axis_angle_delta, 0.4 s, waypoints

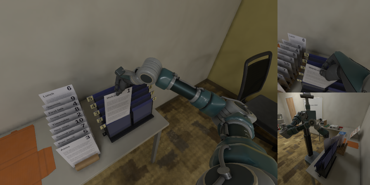R 553 -189 355, 12 40 -91, 99 -6 10, 0, tips 15 41 124, 16 53 125, 6 44 66, -10 42 59, -21 40 54. Base. Camera 124 -48 769, 62 -37 -69, -52 -86 0

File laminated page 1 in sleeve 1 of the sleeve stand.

position: 0.1 2.0 -5.9; rotation: -0.94 0.26 -0.22 5.8; thumb: 0.1 0.5 -0.1; index: 0.1 -0.4 -0.1; middle: 0.0 0.0 0.0; ring: 0.0 0.0 0.0; little: 0.0 0.0 0.0
base: 0.0 0.0 0.0
